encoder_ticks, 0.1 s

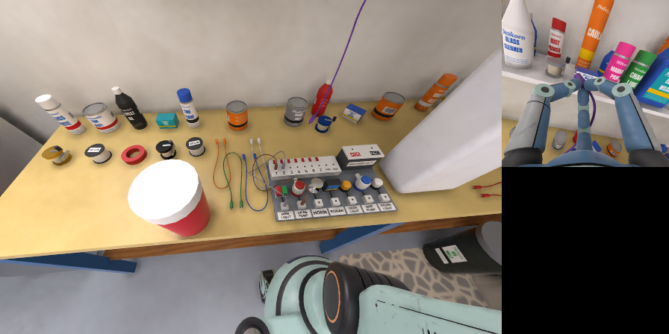R joints 20 -17 81 50 25 56, 493 -77 799, 100 -1 7, 1 -98 -19, 5, tips 0 -15 146, 10 1 143, -6 0 140. Torso joints 317. Base. Head -5 55. Camera 41 204 639, 57 -5 -82, -9 -100 0
2273,1855,2972,2621,2335,2690,5,0,-15,146,10,1,143,-6,0,140,317,0,0,2048,1992,2673

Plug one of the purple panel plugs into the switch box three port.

2273,1855,2972,2621,2335,2690,3,0,-11,145,-7,-3,132,10,-6,129,317,0,0,2048,1992,2673
